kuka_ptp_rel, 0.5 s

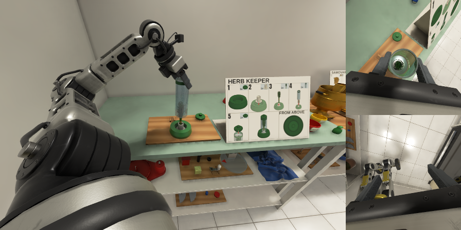R joints 10 112 13 120 -59 99 -148, 296 -359 254, 0 0 -100, 0 -100 0, 110. L joints 125 97 -93 113 -90 86 14, 400 457 266, 59 -2 -80, -3 -100 0, 57. Torso joints 378. Base. Head 56 33. Camera 90 74 431, 47 70 -55, 83 -56 0

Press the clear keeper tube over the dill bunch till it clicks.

R: PTP_REL {A1 0.04, A2 -0.23, A3 -0.23, A4 0.21, A5 -0.27, A6 -0.12, A7 0.10}
L: PTP_REL {A1 2.21, A2 5.16, A3 -11.39, A4 4.32, A5 -4.93, A6 -7.85, A7 -0.34}
L: GRIP(46.4)
SET_torso({t1 1.9})
